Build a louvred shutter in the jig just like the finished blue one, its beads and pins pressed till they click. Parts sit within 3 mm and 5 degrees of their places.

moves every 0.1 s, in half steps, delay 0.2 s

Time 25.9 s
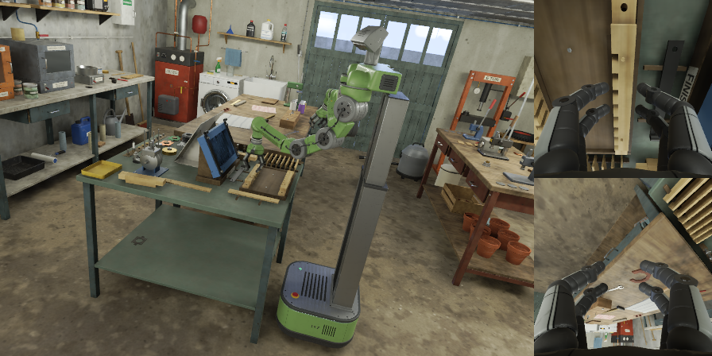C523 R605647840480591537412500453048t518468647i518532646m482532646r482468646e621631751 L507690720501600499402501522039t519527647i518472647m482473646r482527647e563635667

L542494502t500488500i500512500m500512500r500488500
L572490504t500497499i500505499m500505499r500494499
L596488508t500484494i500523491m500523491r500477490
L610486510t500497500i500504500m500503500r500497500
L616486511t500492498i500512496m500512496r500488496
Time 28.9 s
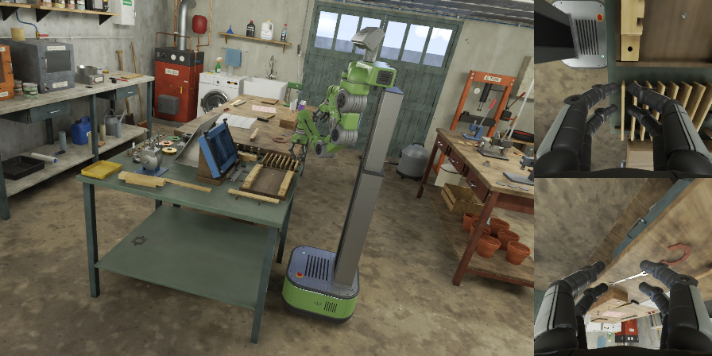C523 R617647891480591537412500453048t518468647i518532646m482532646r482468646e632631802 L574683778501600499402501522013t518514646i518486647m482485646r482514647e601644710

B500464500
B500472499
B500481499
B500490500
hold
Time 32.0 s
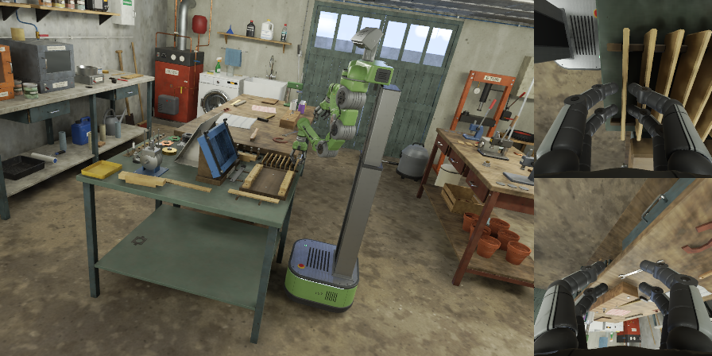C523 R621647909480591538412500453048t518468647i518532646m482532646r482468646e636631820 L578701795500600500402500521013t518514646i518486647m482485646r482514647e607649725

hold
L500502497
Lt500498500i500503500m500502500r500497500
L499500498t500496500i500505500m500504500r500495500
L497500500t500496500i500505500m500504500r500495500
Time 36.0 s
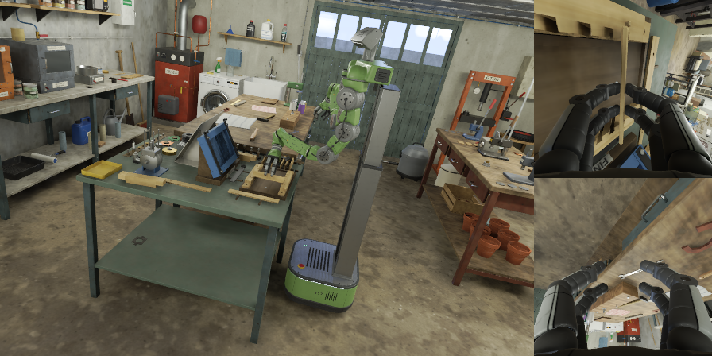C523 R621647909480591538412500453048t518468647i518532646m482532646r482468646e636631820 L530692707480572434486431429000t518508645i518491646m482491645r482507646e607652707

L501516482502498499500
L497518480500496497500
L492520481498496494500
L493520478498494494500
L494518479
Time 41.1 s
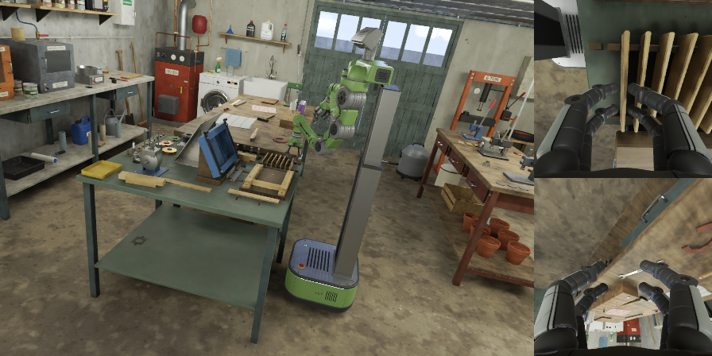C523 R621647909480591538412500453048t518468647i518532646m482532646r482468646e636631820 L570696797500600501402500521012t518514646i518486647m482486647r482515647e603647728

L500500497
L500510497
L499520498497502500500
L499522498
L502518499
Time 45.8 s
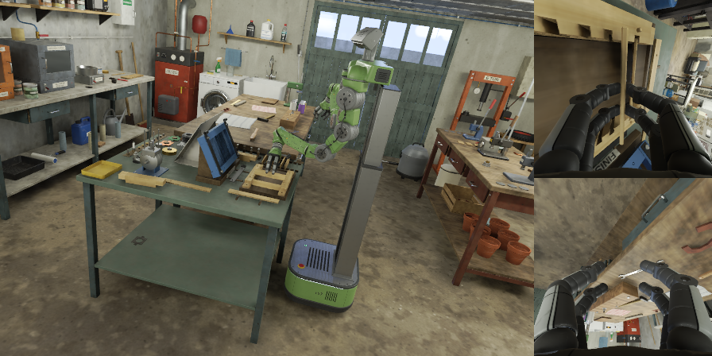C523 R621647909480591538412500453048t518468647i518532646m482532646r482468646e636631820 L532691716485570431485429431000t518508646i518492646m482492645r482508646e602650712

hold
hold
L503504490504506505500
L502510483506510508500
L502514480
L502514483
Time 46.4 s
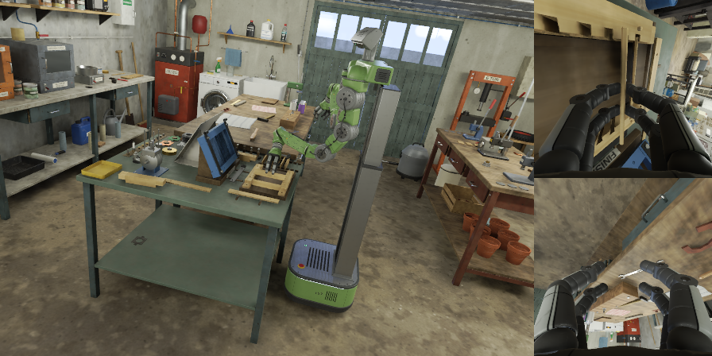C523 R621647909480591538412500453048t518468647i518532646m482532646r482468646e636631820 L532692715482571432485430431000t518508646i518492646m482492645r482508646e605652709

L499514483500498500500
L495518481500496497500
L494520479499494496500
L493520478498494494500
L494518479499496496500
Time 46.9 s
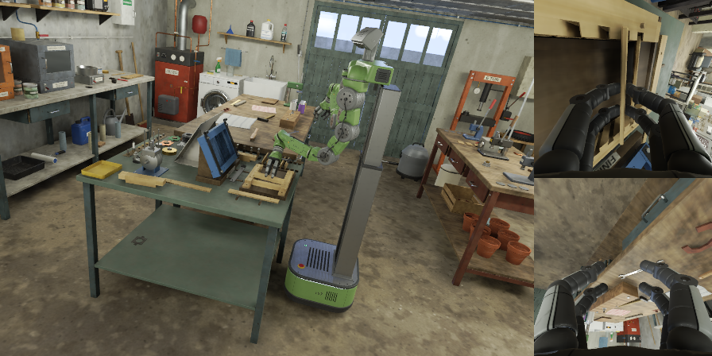C523 R621647909480591538412500453048t518468647i518532646m482532646r482468646e636631820 L531697711482572433485430430000t518508646i518492646m482492645r482508646e605653708

L496514482500498497500
L500508490t500474484i500538472m500536475
hold
hold
hold
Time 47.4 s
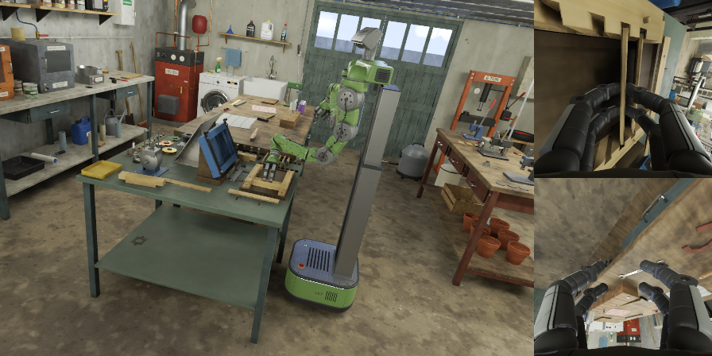C523 R621647909480591538412500453048t518468647i518532646m482532646r482468646e636631820 L530700707486572432485430430000t518508646i518492646m482492645r482508646e604653708

Lt500486493i500521489m500520490r500479489
Lt501500500i500501500m500501500r500499500
Lt500501500i500499500m500499500r500501500
Lt500501500i500499500m500499500r500501500
Lt500501499i500499499m500499499r500501499
Lt500502499i500498499m500498499r500502499
Lt500502499
hold
L502498499t500501501i500498501m500499501r500502501
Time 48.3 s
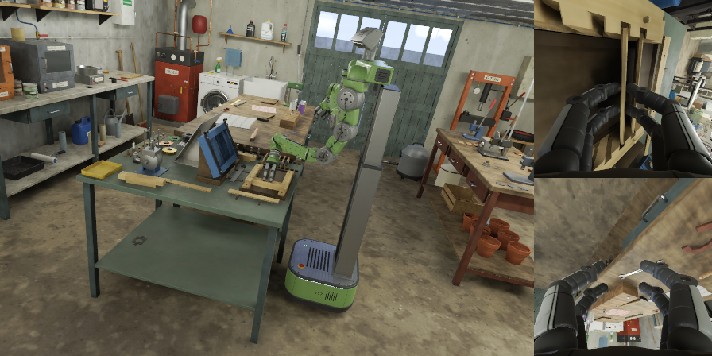C523 R621647909480591538412500453048t518468647i518532646m482532646r482468646e636631820 L530700707486572432485430430008t518512645i518488646m482488645r482512646e604653708

Lt500501501m500499501
L502498499t500501501m500499501
Li500499500m500499500r500501500
L502498499t500501500m500499500
L503498500
L503490508
L508478519
L512466541503504498500
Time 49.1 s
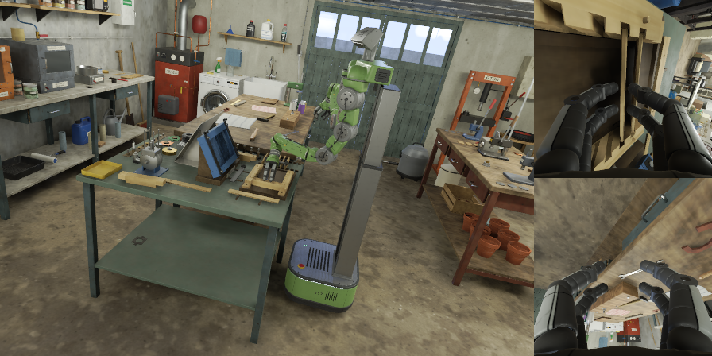C523 R621647909480591538412500453048t518468647i518532646m482532646r482468646e636631820 L530699708486572432485430430012t518514646i518486647m482486646r482514647e604653709

L522458567505514493500
L531464588507528487500
L540478599512542480500
L544490603517550474500
L544494603518556471500
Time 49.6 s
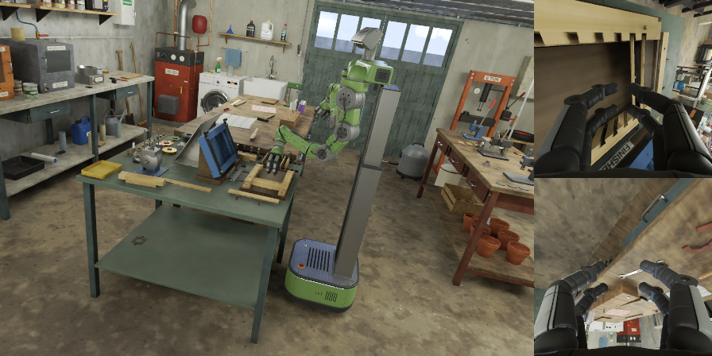C523 R621647909480591538412500453048t518468647i518532646m482532646r482468646e636631820 L536691727480577439466436431013t518514646i518486647m482486646r482514647e604650712

L544496603519558469500
L543496606519560469500
L542494607522560470500
L543496606522562470500
L543496606522562470500
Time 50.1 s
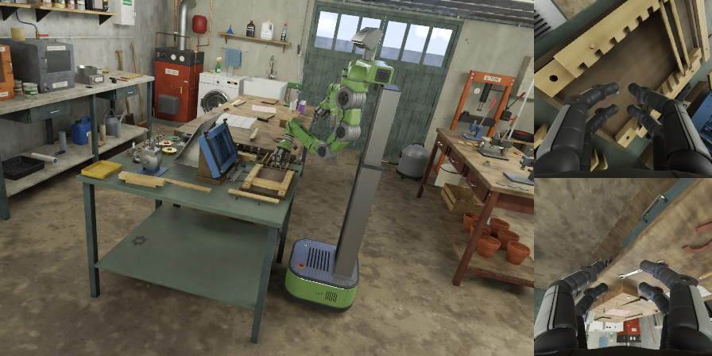C523 R621647909480591538412500453048t518468647i518532646m482532646r482468646e636631820 L547690755476590465421461452013t518514646i518486647m482486646r482514647e605648716

L542494607520560471500
L542494607519560469500
L540496606520558471500
L540500601520554474500
L535510592517546476500
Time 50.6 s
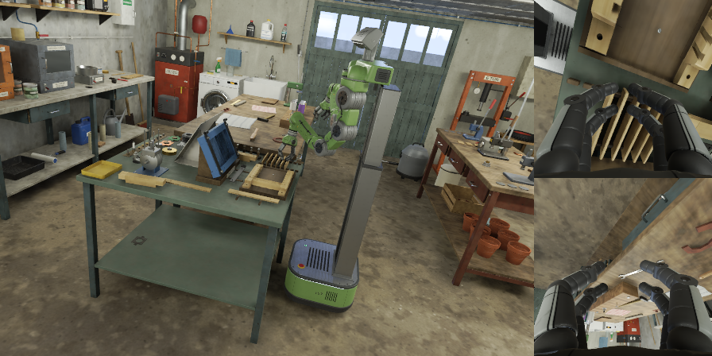C523 R621647909480591538412500453048t518468647i518532646m482532646r482468646e636631820 L557690784489599490401489497013t518514646i518486647m482486646r482514647e602646726

L527522566514534482500
L512530531
L505528506
hold
L500502497
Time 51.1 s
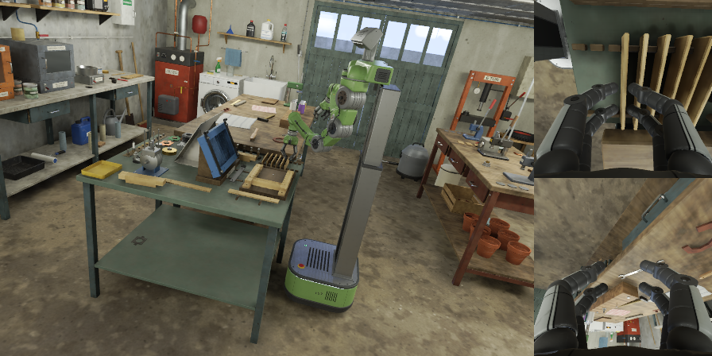C523 R621647909480591538412500453048t518468647i518532646m482532646r482468646e636631820 L563695799500600499402501521013t518514646i518486647m482486646r482514647e599645732

hold
hold
hold
L500510500500502500500
L499520498
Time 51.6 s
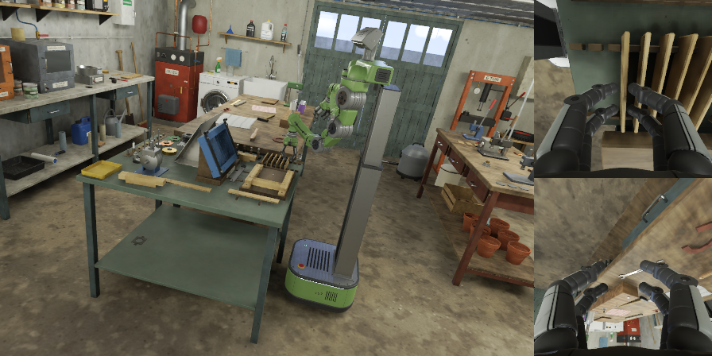C523 R621647909480591538412500453048t518468647i518532646m482532646r482468646e636631820 L563696799500600500402500521013t518514646i518486647m482486646r482514647e599646732

L500524497
L502520499501500502500
L506516498
L510508497
hold
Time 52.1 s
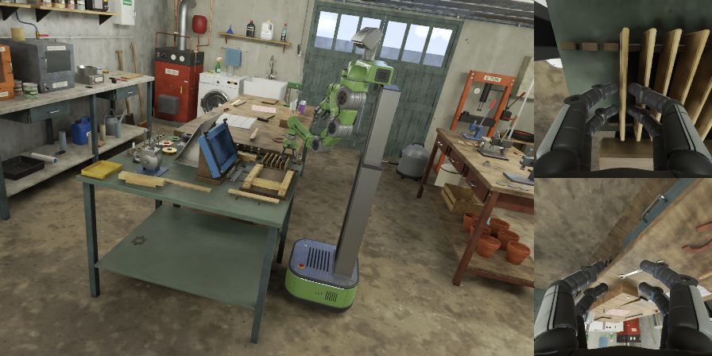C523 R621647909480591538412500453048t518468647i518532646m482532646r482468646e636631820 L562701799500600500402500521013t518514646i518486647m482486646r482514646e599646732

L505502496r500501500
L500500497
hold
Lr500502501
Lt500498500i500503500m500502500r500499501
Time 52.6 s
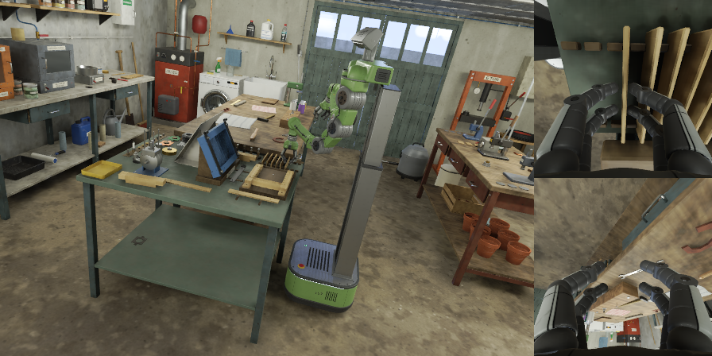C523 R621647909480591538412500453048t518468647i518532646m482532646r482468646e636631820 L564702798500600500402500522013t518514646i518486647m482486646r482513646e600647731

L499500498t500496500i500505500m500504500r500496500
L497500500t500496500i500505500m500504500r500495500
Lt500496500i500505500m500504500r500495500
Lt500496500i500501500m500505500r500501500
Lt500499500i500503499m500501499r500498499
Lt500490495i500518491m500516492r500483492
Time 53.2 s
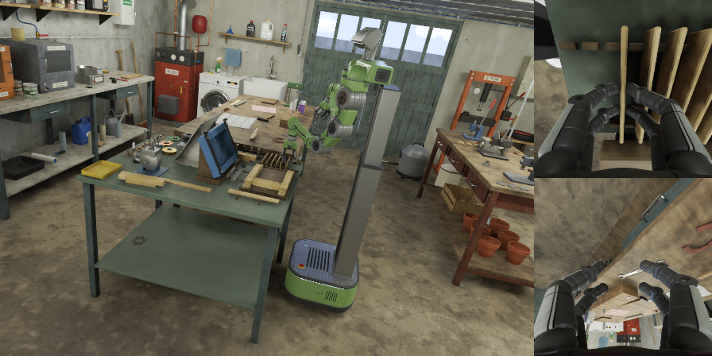C523 R621647909480591538412500453048t518468647i518532646m482532646r482468646e636631820 L563702799500600500402500521004t518510647i518489647m482489647r482510647e600647731

L500496497t500480488i500531481m500530482r500469482
L500490497t500473483i500539473m500537475r500461473
L500472497
L501452494498498501500t500475484r500463474
L493436475495488507500
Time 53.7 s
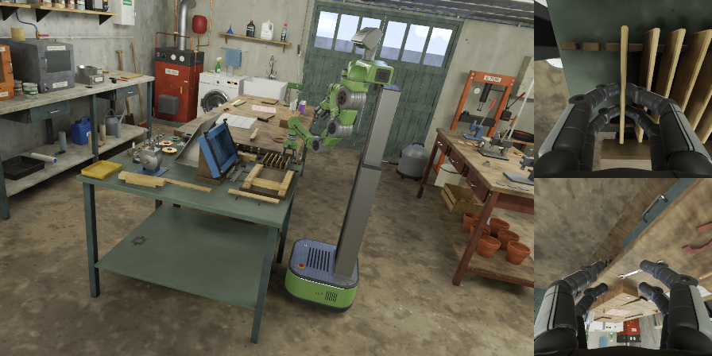C523 R621647909480591538412500453048t518468647i518532646m482532646r482468646e636631820 L563700798500600500402500521000t518508645i518492646m482491645r482508646e600646731

L484436451493474513500
L473458427488458520500
L466482412481448525500
L464496406481442528500
L465498408480442529500
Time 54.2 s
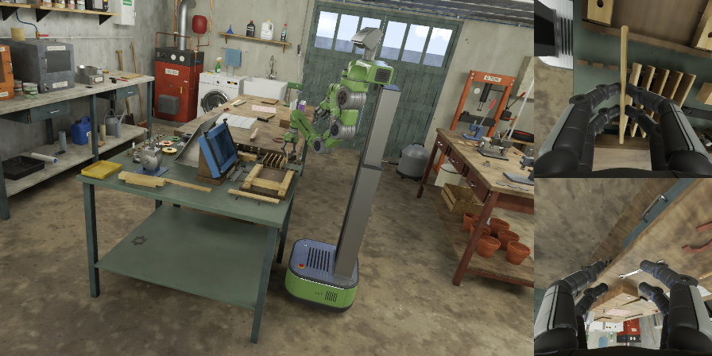C523 R621647909480591538412500453048t518468647i518532646m482532646r482468646e636631820 L558688787490599493401490500000t518508645i518492646m482491645r482508646e601646728

L465500411480442529500
L464500413480442529500
L466500412480442529500
L465500411480442529500
L464500409481442531500
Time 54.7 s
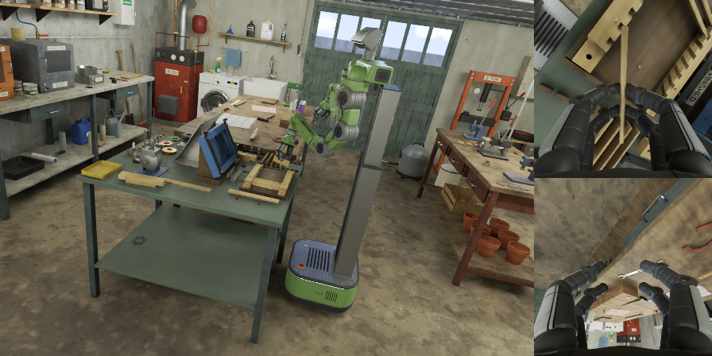C523 R621647909480591538412500453048t518468647i518532646m482532646r482468646e636631820 L548687761476590465422460452000t518508645i518492646m482491645r482508646e604646720

L464500409481442531500
L462498407480442529500
L461500406481444528500
L462508407484452525500
L469516415486462521500
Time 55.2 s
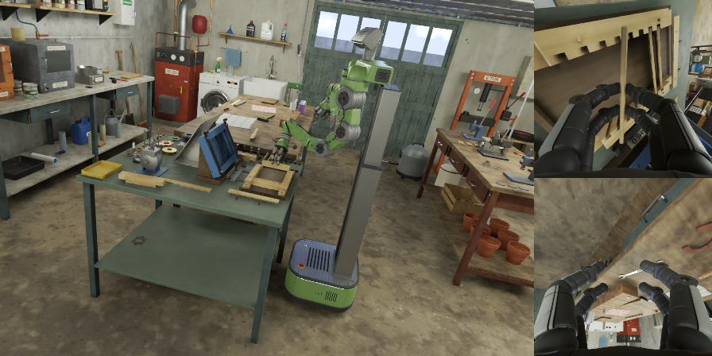C523 R621647909480591538412500453048t518468647i518532646m482532646r482468646e636631820 L538687737480577439466436431000t518508645i518492646m482491645r482508646e601645718

L479522435492478512500
L489526457
L497516480
L501506492
hold
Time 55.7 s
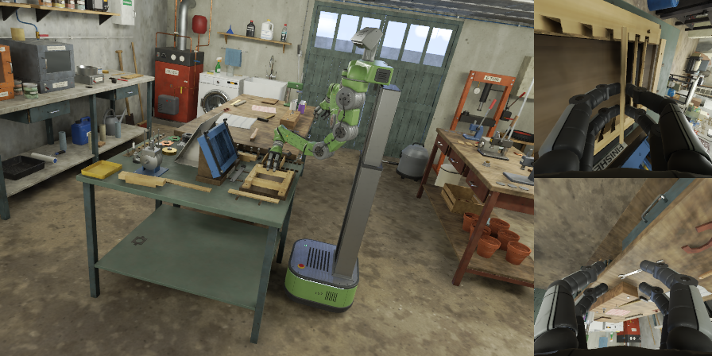C523 R621647909480591538412500453048t518468647i518532646m482532646r482468646e636631820 L533692723485571431484430431000t518508645i518492646m482491645r482508646e600648715

hold
hold
L501502492505504506500
L502506483509508511500
L504510479506508508500
L502514480
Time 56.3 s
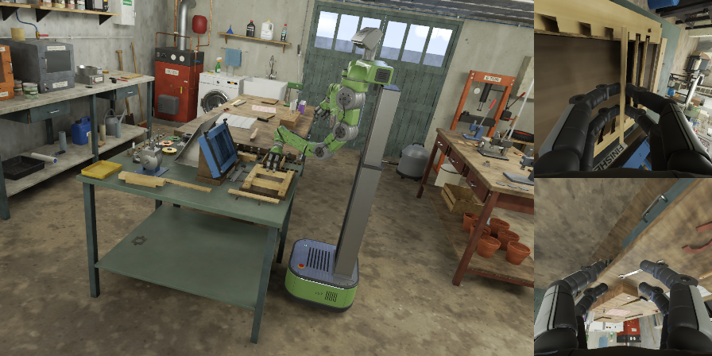C523 R621647909480591538412500453048t518468647i518532646m482532646r482468646e636631820 L533692722481572433485430430000t518508645i518492646m482491645r482508646e603651712

L499516483500498500500
L495518481500496497500
L494520479498494494500
L493520478498494494500
L494518479499496496500
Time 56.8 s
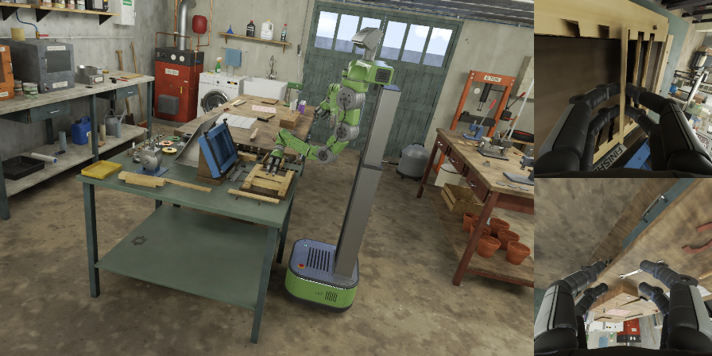C523 R621647909480591538412500453048t518468647i518532646m482532646r482468646e636631820 L533696718480573434485431429000t518508645i518492646m482491645r482508646e604652710

L496514482
L500508490
hold
hold
hold
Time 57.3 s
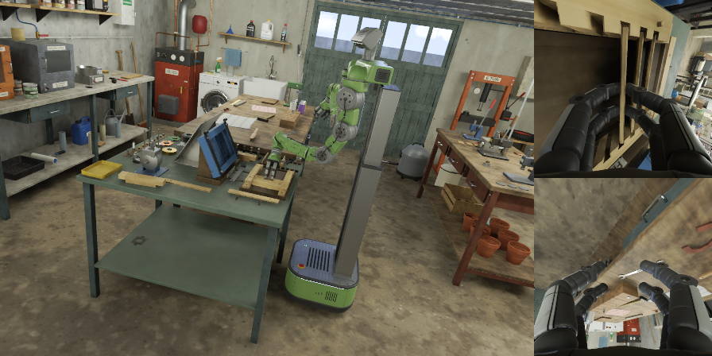C523 R621647909480591538412500453048t518468647i518532646m482532646r482468646e636631820 L532700714484573433485431429000t518508645i518492646m482491645r482508646e603652710

L502498499500498500500t500487493i500521489m500520489r500479489
Lt500501500i500501500m500501500r500499500
Li500499500m500499500r500501500
Lt500501500i500499500m500499500r500501500
Lt500501499i500498499m500499499r500501499
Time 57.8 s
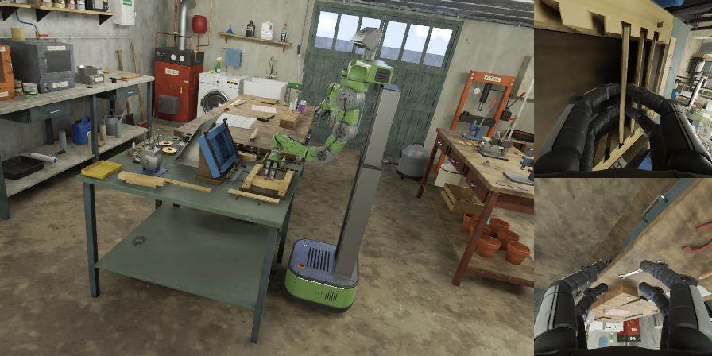C523 R621647909480591538412500453048t518468647i518532646m482532646r482468646e636631820 L532700714485572433486431429004t518510646i518490647m482489646r482510647e603652710

Lt500502499m500499499r500501499
Li500498500m500499500
Li500499500m500499500r500501500
Lt500499500
L502498499
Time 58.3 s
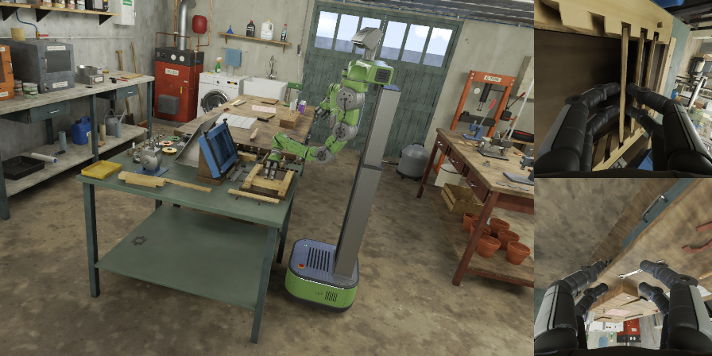C523 R621647909480591538412500453048t518468647i518532646m482532646r482468646e636631820 L532700714485572433486431429008t518512645i518488646m482488646r482511646e603652710

Lt500501501i500499500r500502500
L502498499i500498501m500499501r500503501
L502498499t500502502
Lt500502501m500499501
L503490508m500499500
L506476521
L514462543503508498500
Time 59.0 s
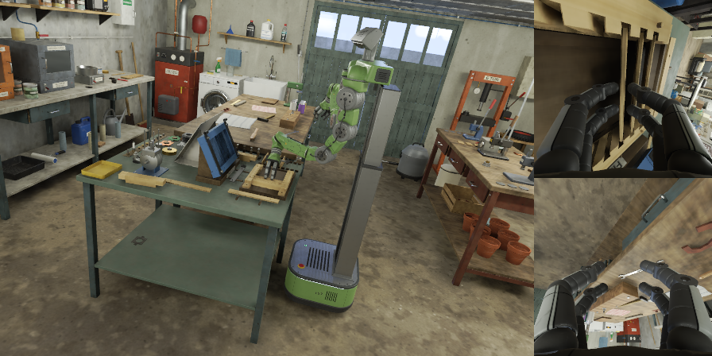C523 R621647909480591538412500453048t518468647i518532646m482532646r482468646e636631820 L532699715485572433486431429012t518514647i518486647m482486647r482514647e603652711

L522456569505518491500
L529464594509534483500
L533480606514550476500
L536490609519560469500
L537494611521564468500
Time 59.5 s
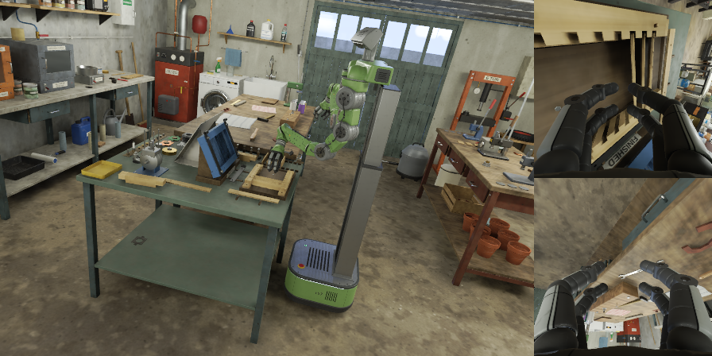C523 R621647909480591538412500453048t518468647i518532646m482532646r482468646e636631820 L537691735478578442462438431012t518514647i518486647m482486646r482514647e603649715

L535494612522568467500
L535496612521570465500
L534494614521570465500
L534494614521568465500
L534494614524568466500
